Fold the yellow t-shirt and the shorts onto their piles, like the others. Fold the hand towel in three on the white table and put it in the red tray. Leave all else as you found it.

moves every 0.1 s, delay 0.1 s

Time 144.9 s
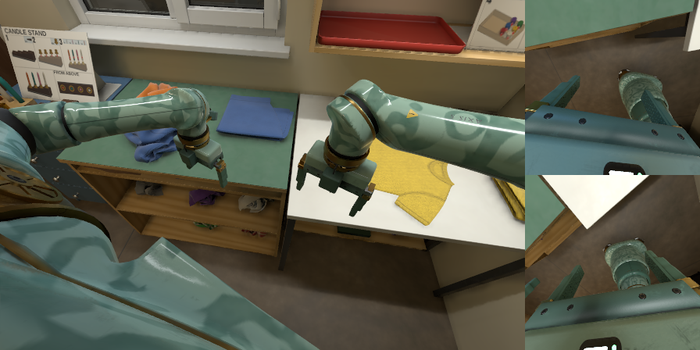C552 R533604315500600500584500446110e588538268 L463624348501600500584499445110e397561318 E533552

hold
E490498
E466494
E433487
E401481
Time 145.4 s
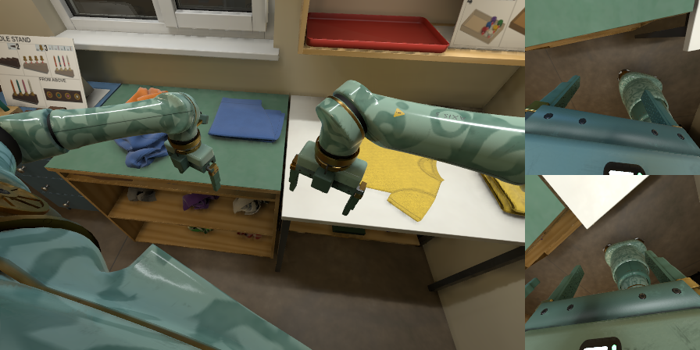C551 R527605317500600500588500452110e585538274 L455624344501600500587499451110e391561310 E528551

E379477
E373476
E384478
E410483
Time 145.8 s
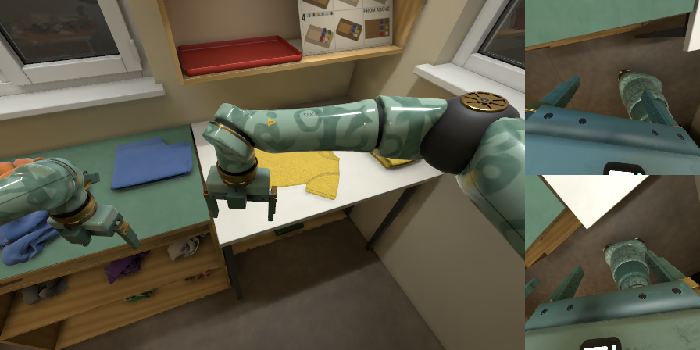C545 R478607317500600499600500506110e550540311 L402626302501600501600499505110e366563239 E497545

E445490
hold
hold
hold
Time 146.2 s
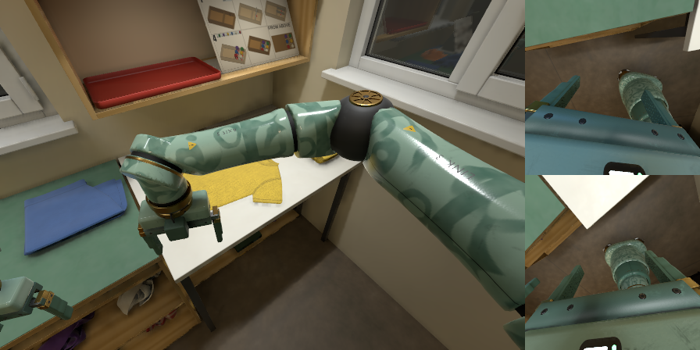C543 R462607311500600499597500524110e533541319 L390627282500600501597499524110e367564213 E486543

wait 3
E503499
E516498
E541497
E573495
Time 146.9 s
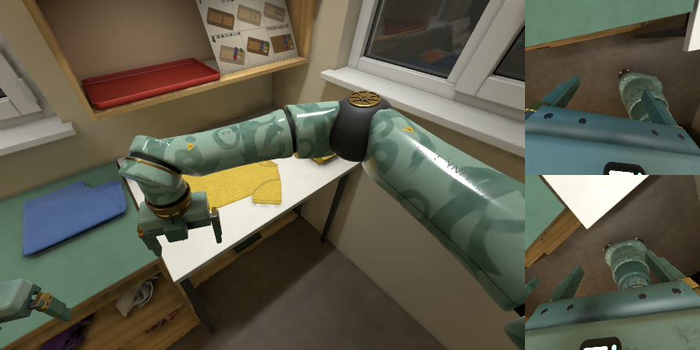C542 R463607312500600499597500523110e535541318 L391627283500600501597499522110e366564215 E487543

E604493
E630491
E648490
E657489
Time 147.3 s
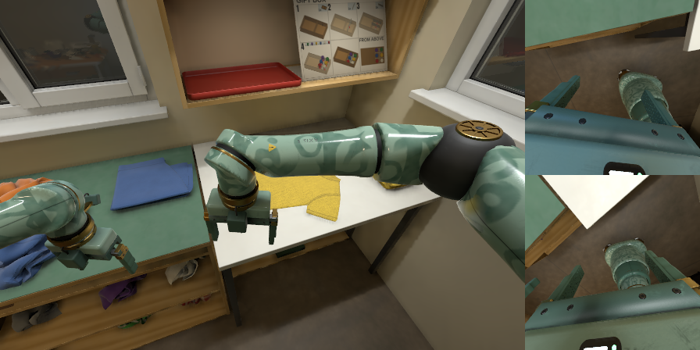C541 R503608319500600499597500477110e570542293 L426628326501600500597499477110e374564276 E513541

E657489
E648490
E630491
E604493
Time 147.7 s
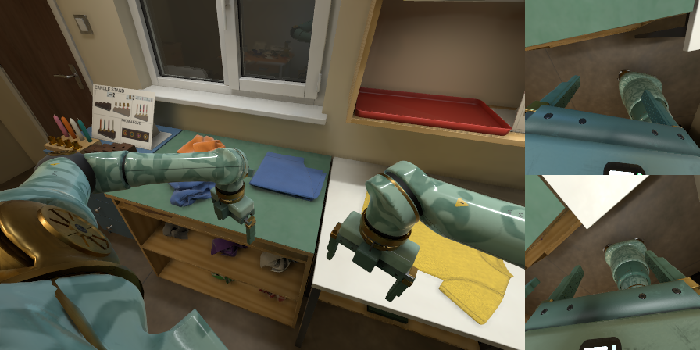C538 R558609298499600500563500422110e595543236 L501629350501600500562499422110e428565343 E551538

E570495
hold
hold
hold
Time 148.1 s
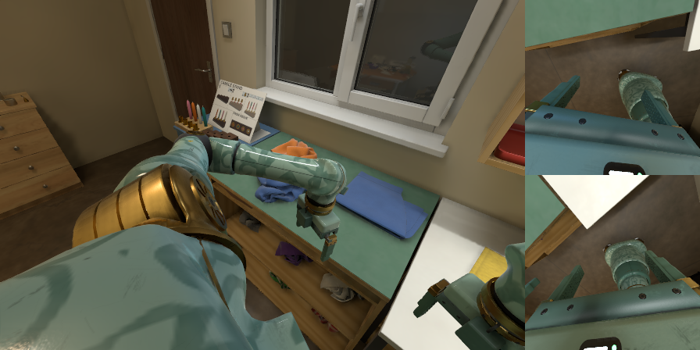C537 R575609278499600500538500407110e593543208 L536629345501600500537499407110e464566358 E568537

hold
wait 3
R499500500
R497500500501501501500
R493500502502502504500
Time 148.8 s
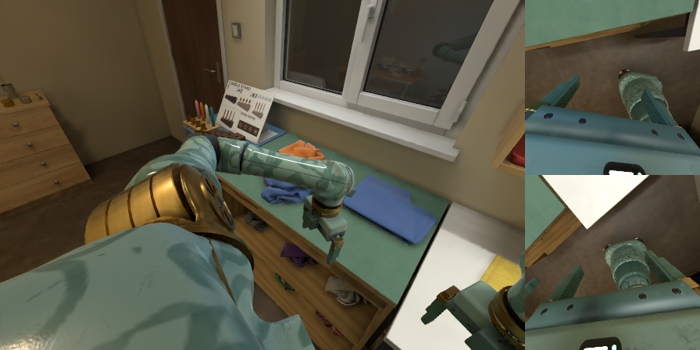C537 R576609277499600500536500407110e592544206 L538629344501600500535499407110e467566359 E569537

R489500504503504507500e501503497
R484500506505506510500e502503496
R479499507507508513500e503506493 L499499499
R473496509507510516500e503510492
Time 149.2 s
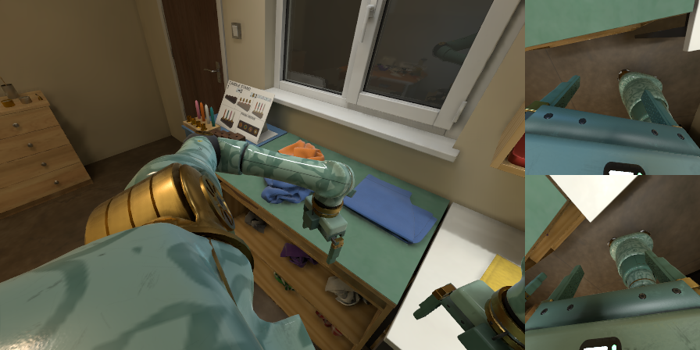C537 R570610279488599506529510405110e593546204 L538629344501600500535499407110e467566359 E569537

R470492512508513519500e503511491
R467488514509516524500e504514489
R466483516509518527500e504515487
R465475518508521531500e503516486
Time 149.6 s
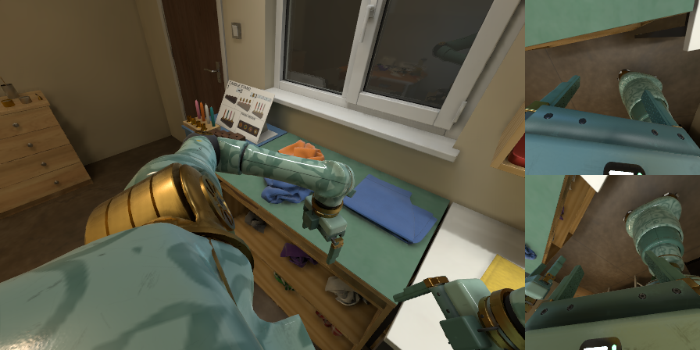C537 R559607283466592520508524403110e594549202 L538629344501600500535499407110e467566359 E569537

R468467519507524535500e503518484
R473459520506527539500e503520482
R482452520504528543500e502521480 L500500500
R493445520502530548500e501522479
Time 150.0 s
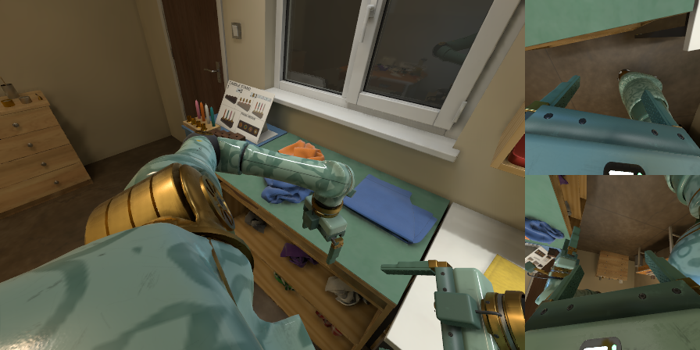C537 R545591292436559549455523413110e595558194 L538629344501600500535499407110e467566359 E569537

R506442519499531552500e500523478
R521443516497531555500e499524477
R537446512495531558500e497525475
R552455506493530561500e495525474
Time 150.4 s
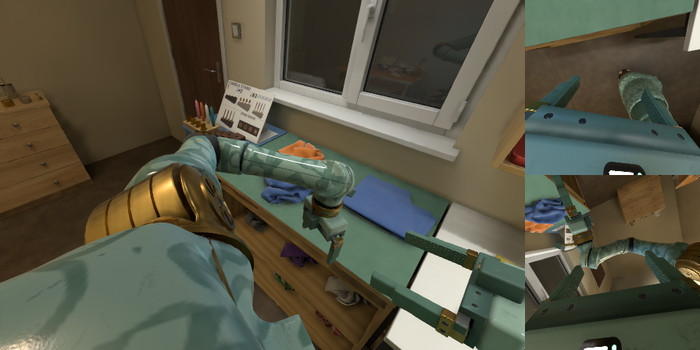C537 R548570299436517575424479439110e596564187 L538629344501600500535499407110e467566359 E569537

R564466500493530564500e494525473
R574481494492530566500
R580498486492529568500
R582514477493529568500
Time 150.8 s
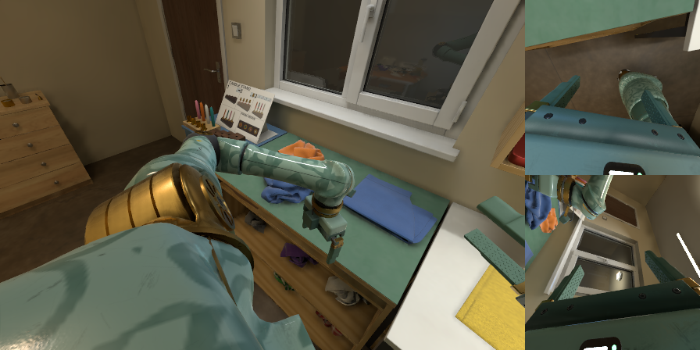C537 R574555300476484596458413475110e594573176 L538629344501600499535499407110e467566359 E569537

R579531467493529567500
R573544458493530565500
R562554450493530562500
R550561443493531559500
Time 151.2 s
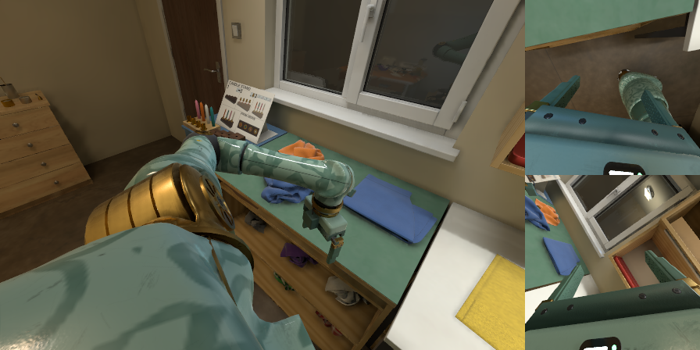C537 R610570285534504594553417484110e588582160 L538629344501600500535499407110e467566359 E569537

R535563437492531554500
R521562433491530550500e485510474
R509559431490529546500e485508475
R498553431489528542500e486506476
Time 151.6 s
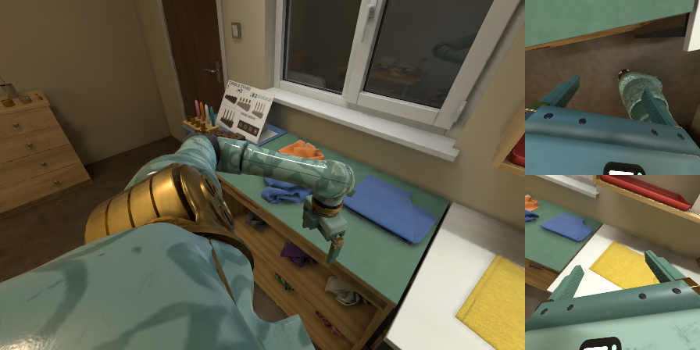C537 R623593262550543575586466462110e583586151 L538629344501600500535499407110e467566359 E569537

R488546432488526538500e487504477
R482538434487524533500e487502479
R478531437486521529500e488500480
R476523441486519526500e489499481
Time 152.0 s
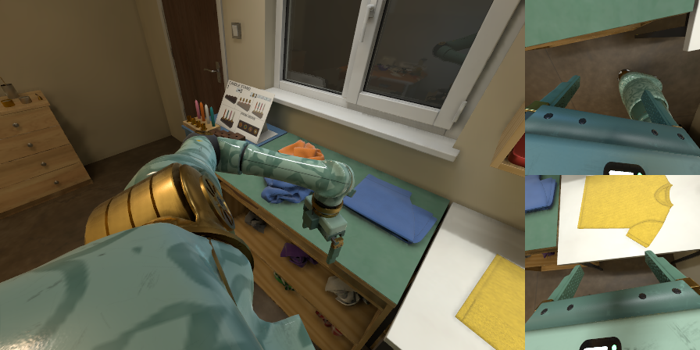C537 R619613233539579547574504433110e577588141 L538629344501600500535499407110e467566359 E569537

R475517444487517522500e490499483
R477511449487514518500e490498484
R479507454487511515500e492497486
R481504459488510513500e493496488
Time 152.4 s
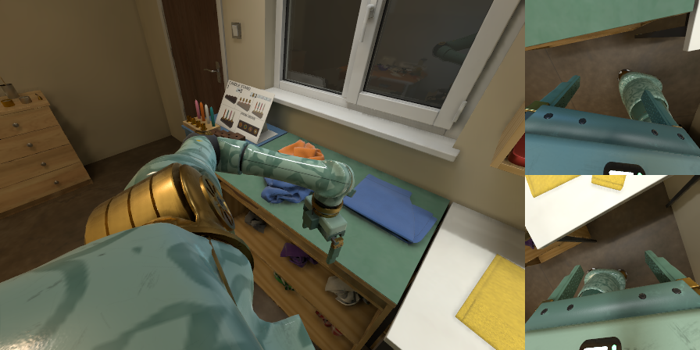C537 R608621207517596521550510414110e570587131 L538629344501600500535499407110e467566359 E569537

R484502465490508510500e494497489
R487500469491506508500e494496490
R489499474492505506500e495497492
R492498479493504505500e497497494
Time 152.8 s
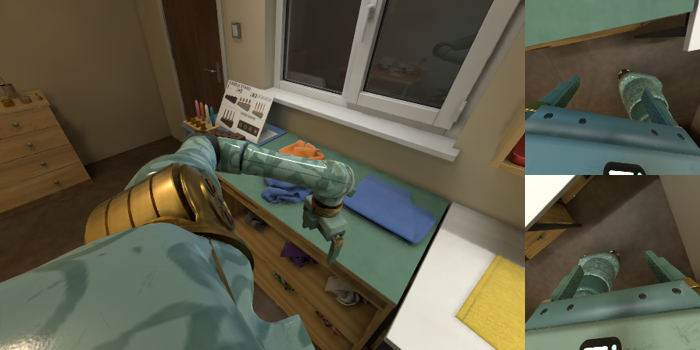C537 R602622194506599509541506409110e568586127 L538629344501600500535499407110e467566359 E569537

R494499484495503504500e498498495
R496498489496502502500e498498496
R497499493498501501500e499498498
Re500499499
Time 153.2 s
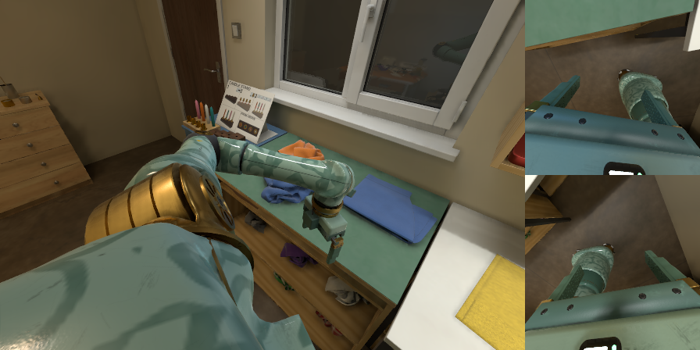C537 R599621187501600501536500407110e566585125 L538629344501600500535499407110e467566359 E569537

hold
hold
R500499499
hold
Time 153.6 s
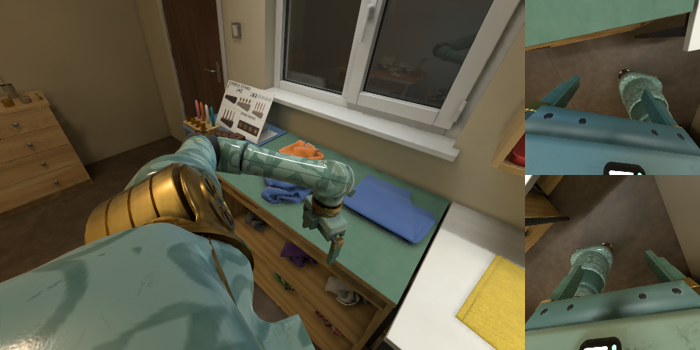C537 R599621187500600500536500407110e566585124 L538629344501600500535499407110e467566359 E569537

E489500
E467501
E435502
E403504
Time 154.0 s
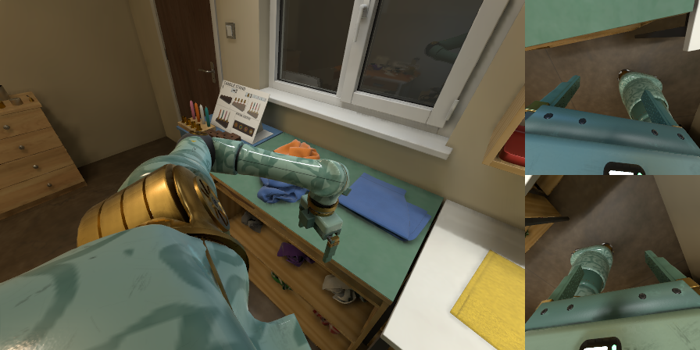C537 R602621194500600500543500410110e574585129 L529629347501600500542499409110e457566356 E565537

E375505
E355505
E343506
E343506
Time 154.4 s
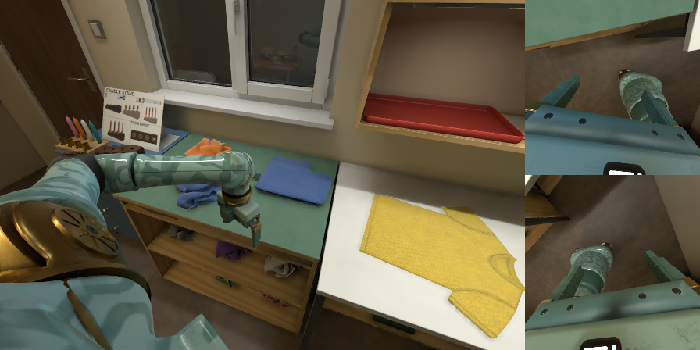C538 R606620250500600500582500443110e614585180 L466628346501600500582499443110e399565318 E534538

E352505
E371504
E398503
E432503
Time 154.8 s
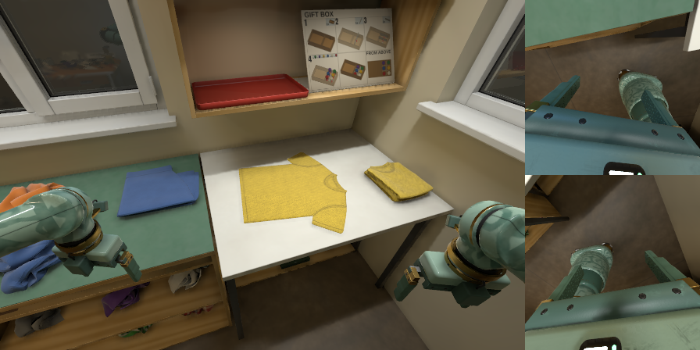C539 R578620303500600500600500496110e622584249 L409628310501600500600499495110e367565251 E502540

hold
hold
hold
hold
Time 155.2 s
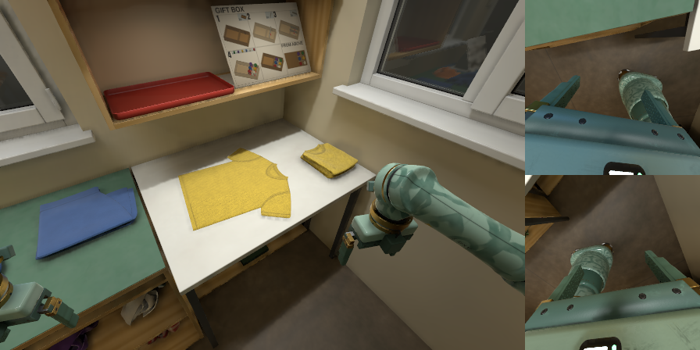C540 R559620319500600500598500519110e614584276 L393628287501600501598499519110e366565220 E489540

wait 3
E502508
E507532
E513564
E518590
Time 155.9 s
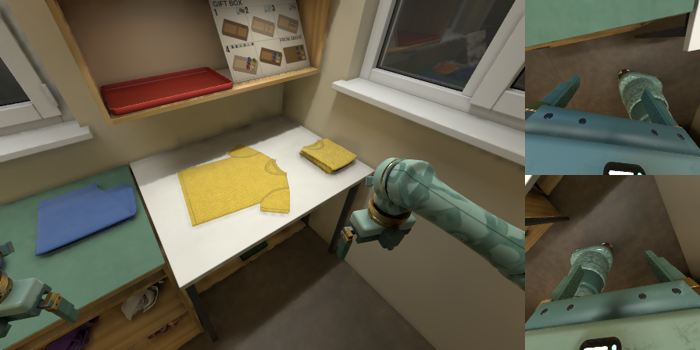C542 R559619320500600500598500519110e614583276 L393627288501600501598499518110e366564220 E489542

E520598
E517582
E510551
hold
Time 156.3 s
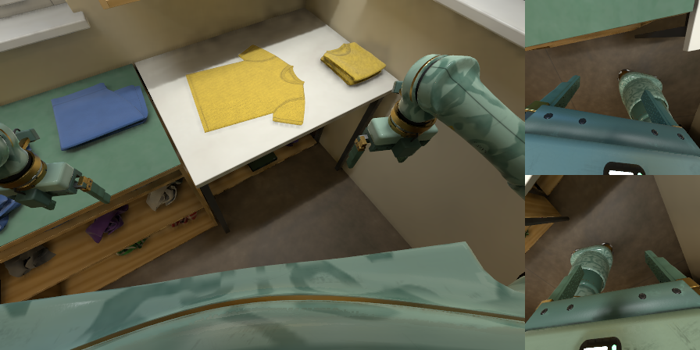C563 R566612320500600500599500511110e618576272 L398620302501600501599499510110e365557237 E493564

hold
hold
hold
hold
hold
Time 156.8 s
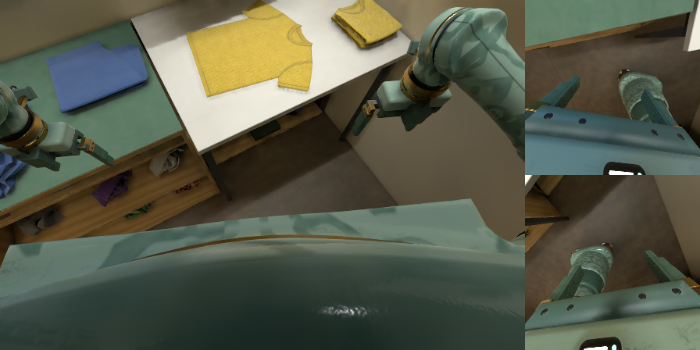C568 R568611320500600500600500509110e618575272 L399619305501600500600499508110e365556241 E494569

R499500500500498500500 L502499500500502500500
R499500500500495500495 L503498501500505500495
R499499500500492500500 L505498501500508500500
R498499501500489500496 L506498501500511500496
R497499501500487500500 L508497502500514500500
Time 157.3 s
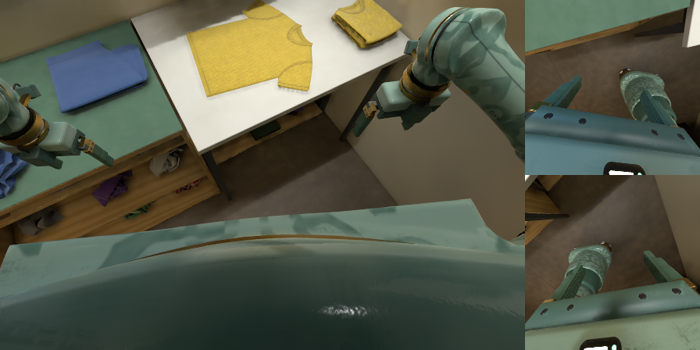C568 R567611321500600500598500518100e618576272 L401618305501600500600499500101e366557242 E494569

R497499501499485499495e499497505 L509496503500515500495
R498498501500484500500 L509496503500515500500
R498498501500484500496 L509496502500516500496
R497499501500484500500 L510496502500516500500
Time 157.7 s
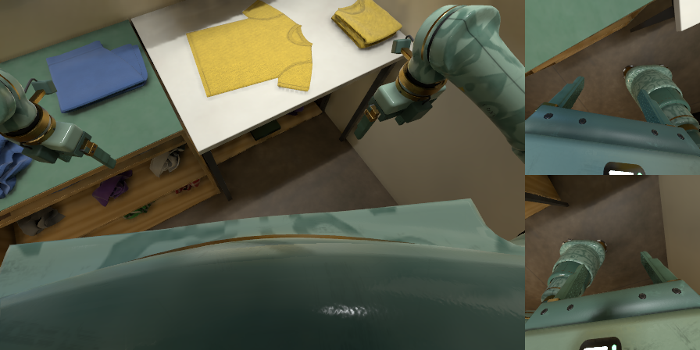C568 R566611321500600500592500539091e617576274 L404617306501600500597500477092e367559244 E494569

R497499501500484500495 L509496503500516500495
R497499502500485500500 L509496503500516500500
R497498502500485500496e500496505 L509496503500515500495
R497498501500484500500 L510496502500515500500
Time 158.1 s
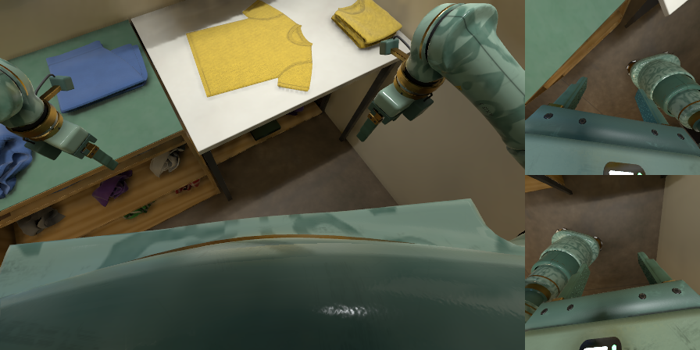C568 R565611322500600500582500558086e616576275 L408616308500600500590500457087e368561246 E494569

R498499501500484500495 L510496502500516500496
R497499501500484500500 L509496503500516500500
R497498501500484500496 L509496503500516500495
R497499501500485500500e501495505 L509496502500516500500
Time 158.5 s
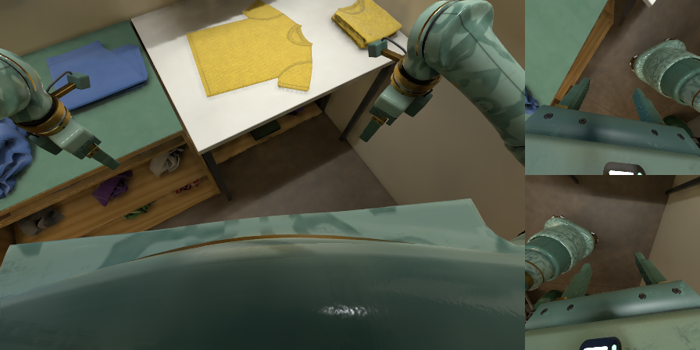C568 R564610323500600500564500577073e615576277 L412614309500600500576500435073e370563250 E494569

R497499501500485500495 L509496502500516500496
R498499501500484500500 L509496503499515500500
R497499501499484500496 L509496503500515500495
R497499501499484500500e500496504 L510496503500516500500e506507507
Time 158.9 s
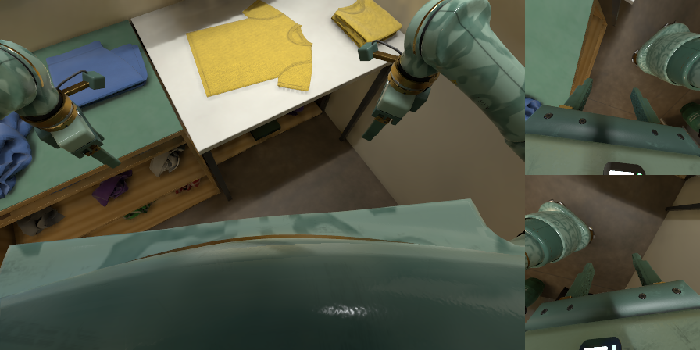C568 R562609323500600500546500589068e615575278 L416612310500600500561500421069e371564253 E494569

R498498501500484500495 L509496502500516500496
R498498501500484500500 L509496502500515500500
R497499501500484500495 L509496503500516500495
R497499502500485500500 L509496503500516500500
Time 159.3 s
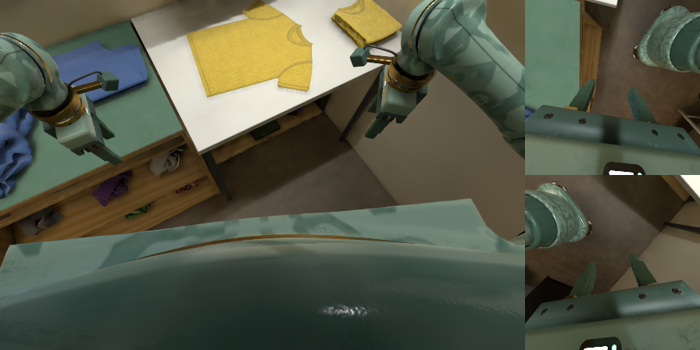C568 R561609324500600499524501597059e615574279 L420611311500600500541500409060e373567256 E494569

R497499502500485500497e499498504 L509496502500515500497
R497499501500486500500 L509496502500514500500
R498498500500488500500 L507497502500512500500
R498499500500491500500 L506498502500509500500
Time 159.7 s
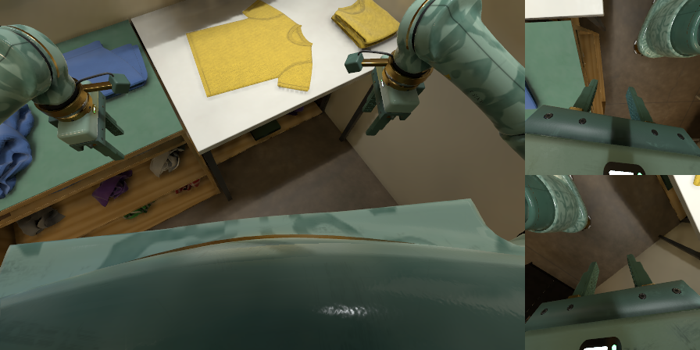C568 R560609324501600499502501600051e614574281 L424609312500600500519500402052e375568259 E494569

R499499501500493500500 L504498501500506500500
Re501497501 L502499500500504500500
hold
hold
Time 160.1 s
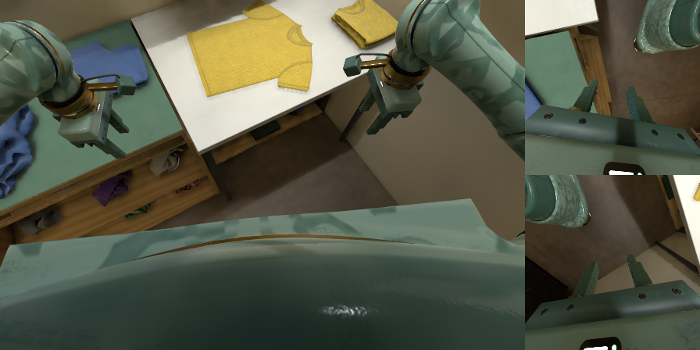C568 R560609325500600499491501600051e614574281 L425609313500600500509500400052e376568261 E494569

hold
B501499501
B503498502
B505496504
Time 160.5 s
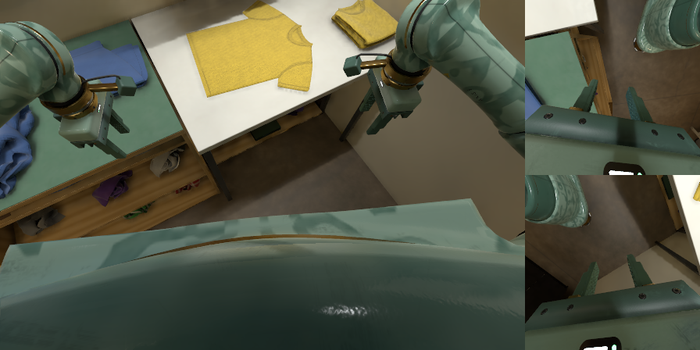C568 R560609325501600499491501600051e614573281 L425609313500600500509500400052e377568261 E494569

R500500500 B508493507
B512490510
B515489512
B518487515
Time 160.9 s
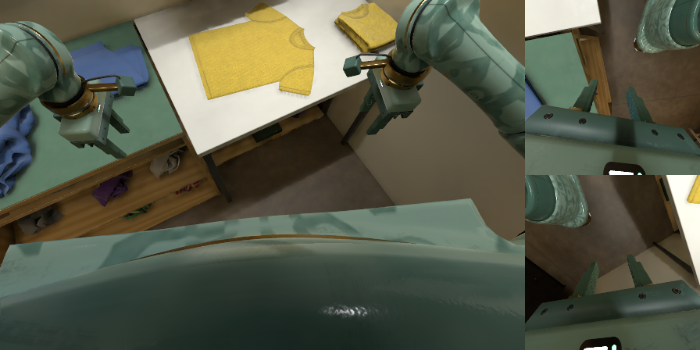C568 R560609325501600499492501600051e614573280 L425609313500600500509500400052e376568261 E494569

B520484517
B522482519
B524481520
B527480522
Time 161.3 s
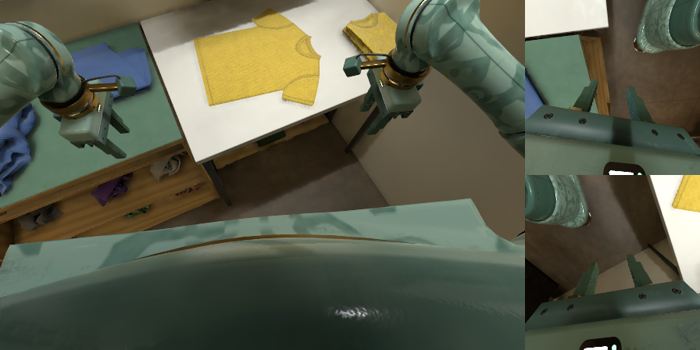C568 R560609325501600499492501600051e613573280 L425609313500600500509500400052e376568260 E494569

B529478523
B530477524
B531476525
B532475527
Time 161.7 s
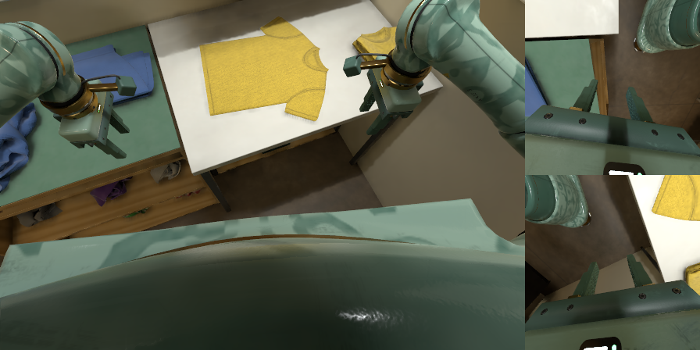C568 R560609325501600499492501600051e613573279 L425609313500600500509500400052e376568260 E494569

B532476527
B532476526
B532475526
B531475526
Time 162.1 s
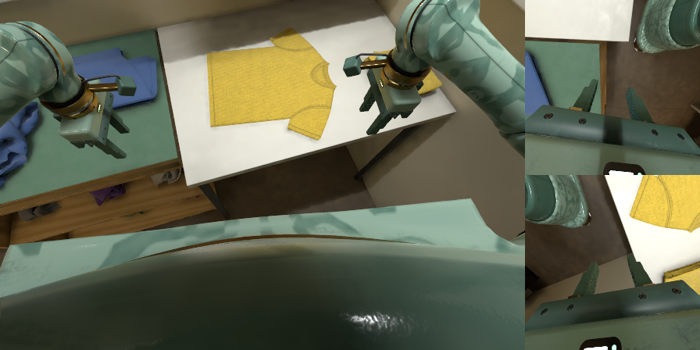C568 R560609325501600499492501600051e613573279 L425609313500600500509500400052e376568260 E494569

B531476525
B530477525
B529478524
B527479522
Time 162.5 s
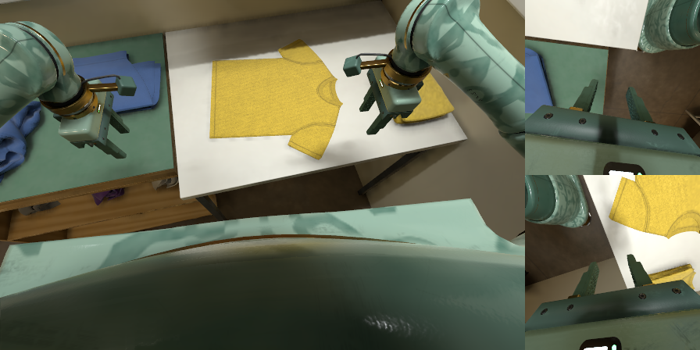C568 R560609325501600499492501600051e613573279 L425609313500600500509500400052e376568260 E494569

B525481520
B523482519
B520484517
B518486515
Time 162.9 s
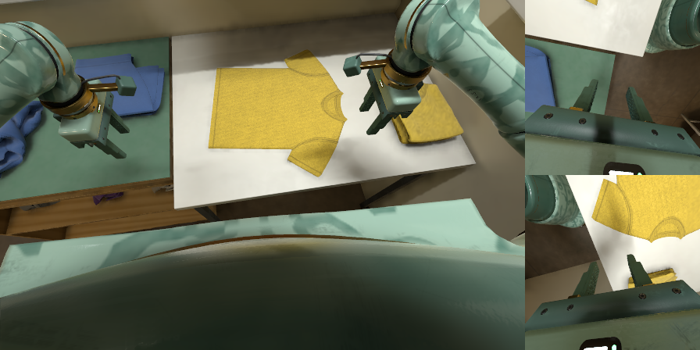C568 R560609325501600499492501600051e614573281 L425609313500600500509500400052e376568261 E494569

B515488513
B512490511
B510493508
B507495505
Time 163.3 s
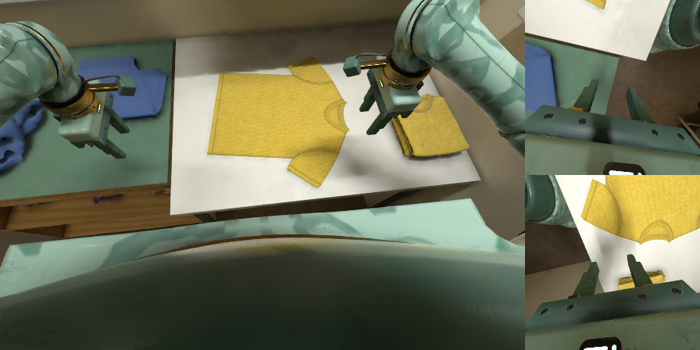C568 R560609325500600499492501600051e614573280 L425609313500600500509500400052e376568260 E494569

hold
hold
hold
hold
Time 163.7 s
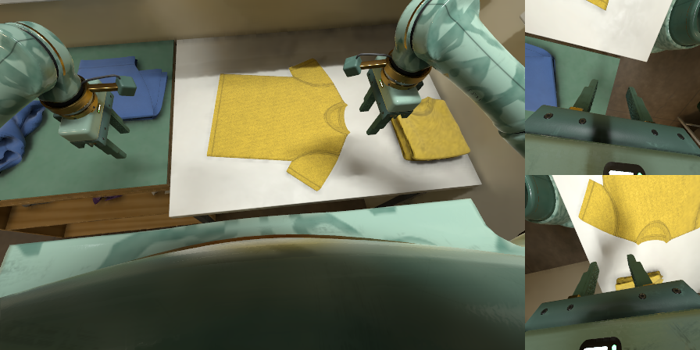C568 R560609325501600499492501600051e614573282 L425609313500600500509500400052e376568261 E494569

hold
R500501500 L500500500
R500505499e508491504 L500505499e495494503
R500512499e514486509 L500513500e491494505
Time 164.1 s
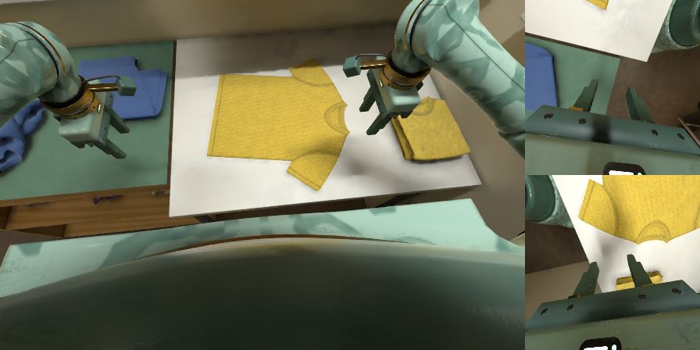C568 R559609325500600499491501600051e614573281 L425609313500600500509500400052e376568261 E494569

R501520501e513492509 L500520501e491500506
R501525501e510501507 L500525500e493507505
R500526500e507507506 L500526500e494511504
R500522499e506509506 L500522499e495513504
